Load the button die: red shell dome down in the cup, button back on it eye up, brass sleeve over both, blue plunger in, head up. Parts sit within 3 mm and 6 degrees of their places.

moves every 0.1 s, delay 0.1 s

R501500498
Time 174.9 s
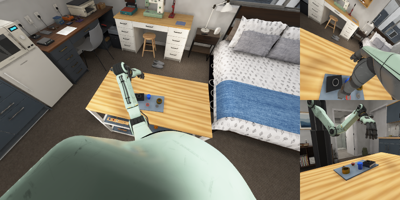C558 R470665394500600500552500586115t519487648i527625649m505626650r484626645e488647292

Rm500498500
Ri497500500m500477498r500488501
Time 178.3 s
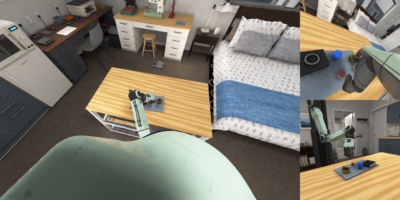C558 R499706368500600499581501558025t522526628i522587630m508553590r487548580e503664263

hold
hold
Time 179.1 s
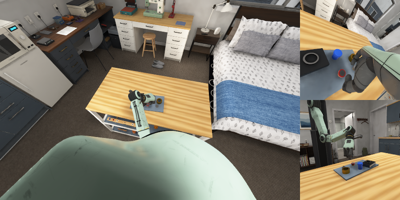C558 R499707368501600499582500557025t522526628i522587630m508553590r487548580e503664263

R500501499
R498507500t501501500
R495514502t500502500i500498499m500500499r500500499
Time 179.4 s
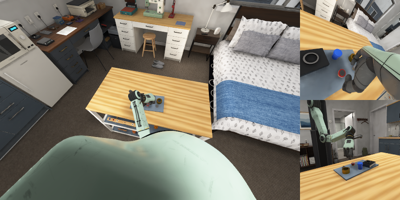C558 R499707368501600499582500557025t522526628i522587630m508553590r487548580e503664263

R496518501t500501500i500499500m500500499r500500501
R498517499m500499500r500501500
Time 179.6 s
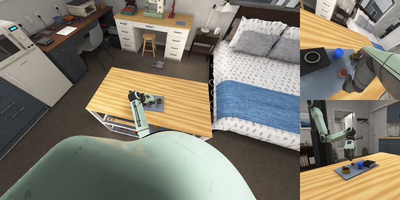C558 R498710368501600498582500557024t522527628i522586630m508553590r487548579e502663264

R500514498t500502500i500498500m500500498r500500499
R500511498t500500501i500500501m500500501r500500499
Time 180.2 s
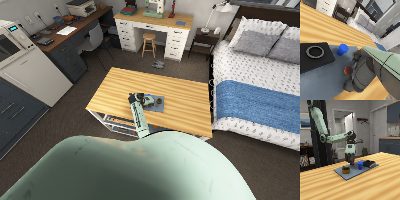C558 R497717369501600499582500557021t522529628i523584630m508552589r487549579e502664263

Rt500501500i500498500
R501500498t500504500i501495500
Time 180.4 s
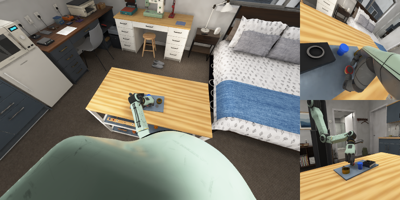C558 R497718369501600499582500557020t522529628i523584630m508552589r487548580e502664263

Rt500504500
Rt500504500i501495500
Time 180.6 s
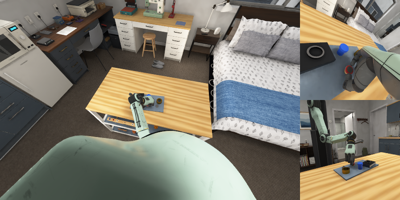C558 R497718369501600499582500557018t522530628i523582630m508552590r487548580e502664263

Ri500495500
Rt500502500i500495500
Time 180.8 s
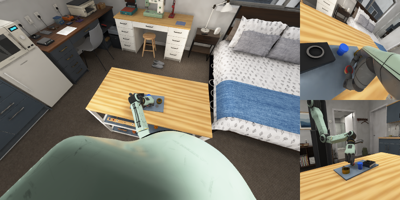C558 R497718369501600499582500557014t522533628i523579630m508552590r487548580e502664263

Rt500498499i500499499
Rt500501499i500498498m500500497r500500497
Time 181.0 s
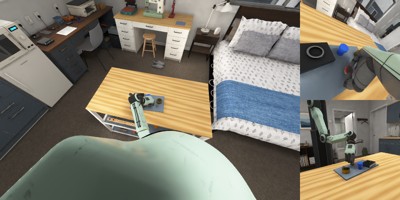C558 R497717369501600499582500557013t522533629i523577631m508552590r487548580e502664263

Rm500500496r500500496
R500497499t500504499i500497499
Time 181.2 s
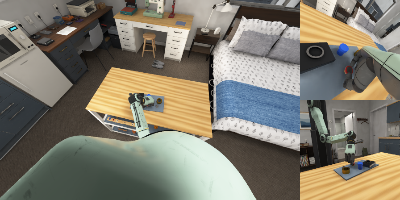C558 R497718369501600499582500557013t522532628i523577630m508552588r487548578e502664263

R500491499m500500496r500500496
R499483501500502501500i501496499m500500496
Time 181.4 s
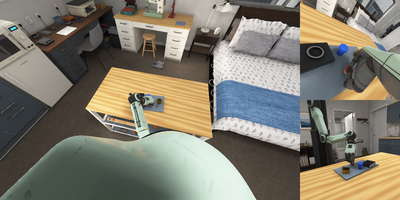C558 R497717369501600499582500557012t522533628i523577630m508552586r487548576e502664263

R495478504500504501500m500500496r500500497
R486477513500504500500m500500496r500501497
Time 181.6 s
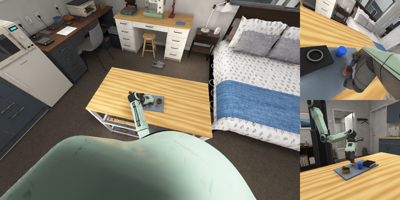C558 R496712369500600499583501556012t522534629i523577630m508552583r487549574e502663264

R477480522500504499500
R470488529500504499500m500501497r500501497
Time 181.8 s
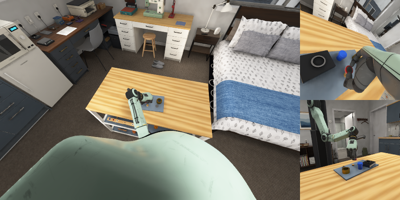C558 R492707373500600499585500553012t522534629i524577630m508552581r487549572e500662269

R468496532500504500500
R472498528500504500500m500501498r500501498
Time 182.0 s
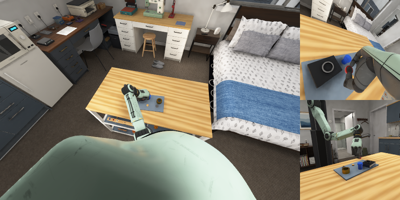C558 R485706380501600499586500550012t522534629i524577630m508553579r487550570e495658277

R477499522500504500500
R484502514501503501500
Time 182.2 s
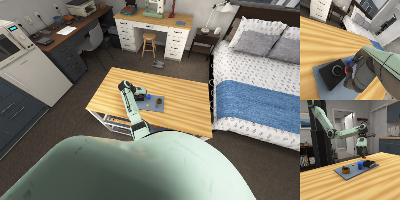C558 R480705386501600498588500547013t522534629i524577630m508553578r487550569e491652285

R491504507501502501500
R497503502
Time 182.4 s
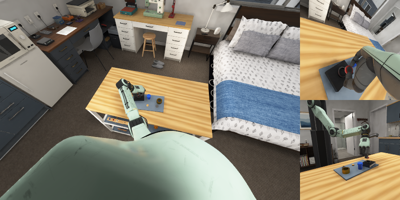C558 R476706389501600498589500545013t522534629i524577630m508554578r487551569e487648290

hold
hold
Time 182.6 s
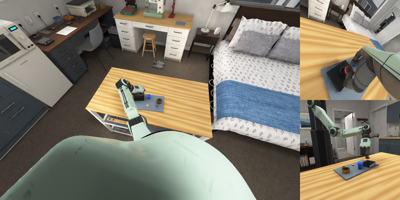C558 R476707390501600498589500545013t522534629i524577630m508554578r487551569e486647291

hold
R500504499
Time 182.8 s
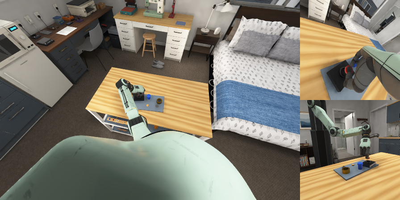C558 R476707390501600499589500545013t522534629i524577630m508554578r487551569e486647291

R500508500
R500509499
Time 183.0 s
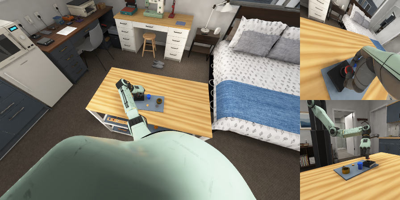C558 R475708390501600499589500545013t522534629i524577630m508554578r487551569e486647291

R500508498
R501506497
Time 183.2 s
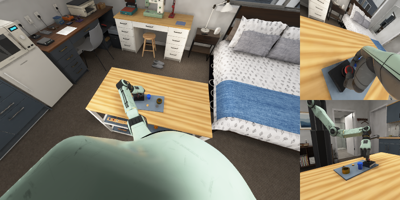C558 R475710390501600498589500545013t522534629i524577630m508554578r487551569e486647292

R501504498
R501504498
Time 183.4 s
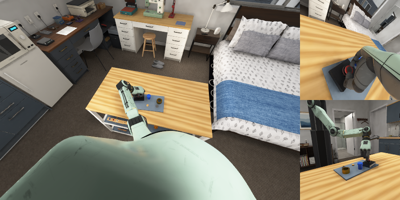C558 R475711390501600499589500545013t522534629i524577630m508554578r487551569e486647292

R501504498
R501504498
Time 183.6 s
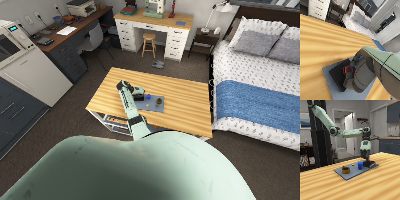C558 R475712390501600499589500545013t522534629i524577630m508554578r487551569e486647292

R501504498i500497499
Rt500501500i500499500
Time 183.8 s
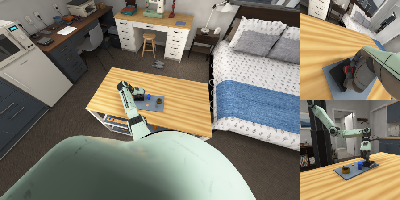C558 R475713390501600499589500545013t522534629i524577630m508554578r487551569e486647292

R501501497t500499500i500501500
hold
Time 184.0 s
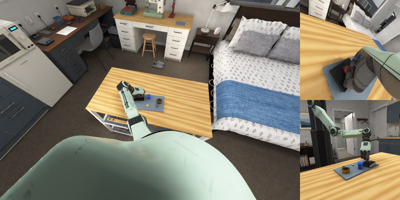C558 R475714390501600499589500545013t522534629i523578631m508554578r487551569e486647292

Rt500498500i500501500
Rt500497500i499503500m500499503r500499503
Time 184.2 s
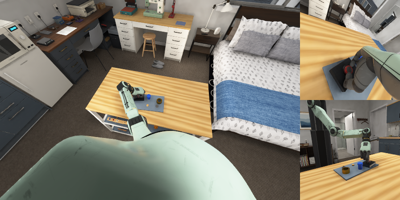C558 R475714390501600499589500545014t522533629i524578630m508554578r487551569e486647292

Ri499504500m500499507r500499506
Rm500499509r500499507
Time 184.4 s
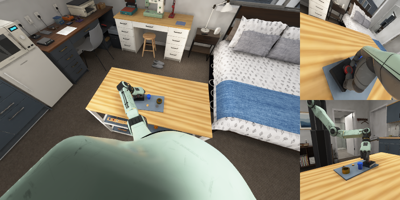C558 R475714390501600499589500545016t522531629i523580631m508553579r487550570e486647292

R500499498m500500507r500499507
R501494498500502500500t500498500i500502500m500500505
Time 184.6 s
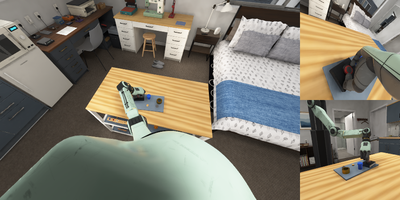C558 R475714390501600499589500545018t522530629i523582631m508552585r487549575e486647292

R503488497500503500500r500499503
R511484492500503500500m500500502
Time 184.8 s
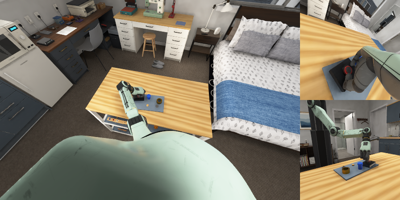C558 R476712390501600499590500543019t522529629i523583631m508552588r487549578e486647292

R521484486500503500500r500500501
R532489480500503500500
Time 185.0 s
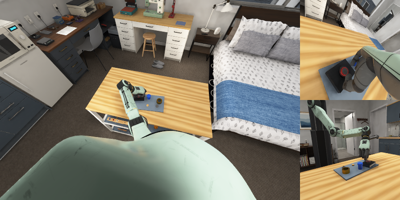C558 R479709388501600499591500541020t522529629i523584631m508552589r487548579e487648291

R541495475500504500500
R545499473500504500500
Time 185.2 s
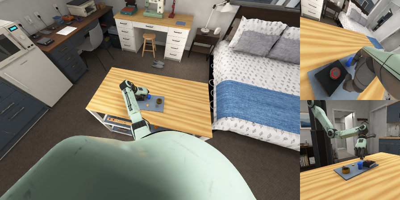C558 R486707384500600499592500539021t522528629i523584631m508552589r487548579e491651287

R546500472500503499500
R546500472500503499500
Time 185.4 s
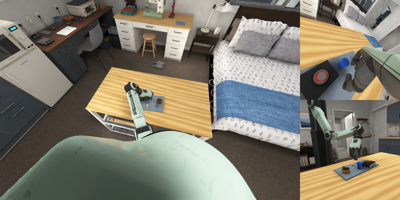C558 R496706379500600499593500537021t522528629i523584631m508552589r487548579e496656281

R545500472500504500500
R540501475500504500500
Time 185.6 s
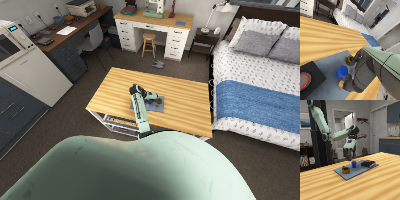C558 R506706373500600499594500534021t522528629i523584631m508552589r487548580e501660274

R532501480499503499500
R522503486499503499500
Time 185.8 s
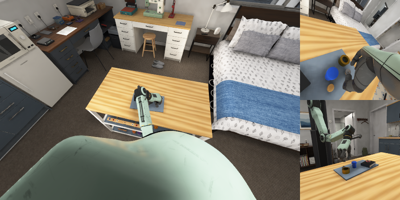C558 R514706368500600499595501532021t522528629i523584631m508552589r487548580e504662269

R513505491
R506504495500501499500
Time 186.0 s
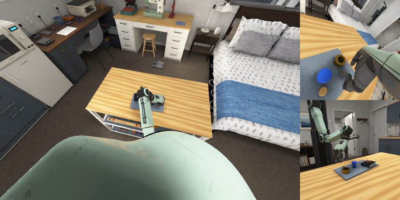C558 R518707366500600499595501530021t522528629i523584631m508552589r487548580e506663267

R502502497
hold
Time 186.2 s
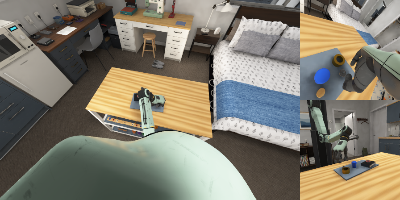C558 R519708365500600499596500529021t522528629i523584631m508552589r487548580e507663265

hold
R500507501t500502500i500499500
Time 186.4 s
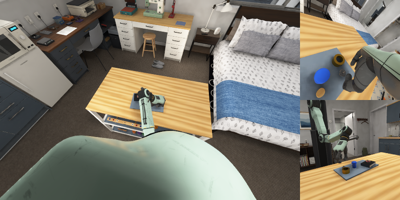C558 R519708365501600499596500529021t522528629i523584631m508552589r487548580e506663265

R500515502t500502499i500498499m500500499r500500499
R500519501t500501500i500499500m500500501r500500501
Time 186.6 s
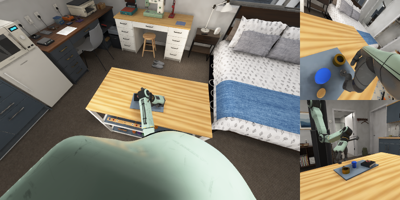C558 R519710366501600499596500529020t522529629i523583631m508552589r487548580e506663266

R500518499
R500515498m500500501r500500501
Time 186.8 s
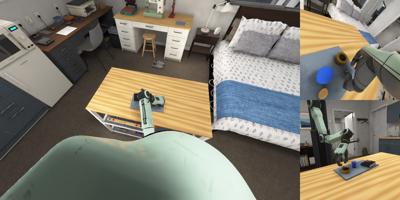C558 R519714366501600498596500529018t522530628i523582630m508552589r487548580e506663266

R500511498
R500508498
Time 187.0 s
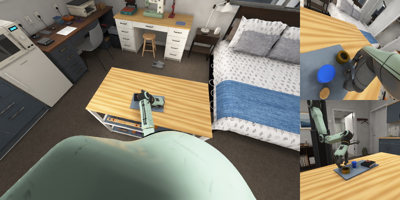C558 R519717366501600498596500529019t522530629i523583631m508552590r487548580e506663266

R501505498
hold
